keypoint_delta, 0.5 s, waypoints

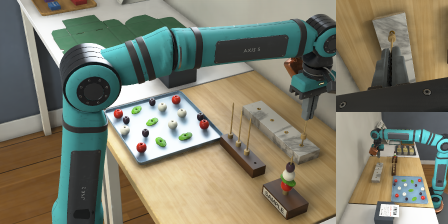R 364 701 1007, 0 100 0, -90 0 -45, 3. Camera 834, 0 57 82, 100 0 0

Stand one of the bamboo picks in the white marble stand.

R500525500497500498505500502
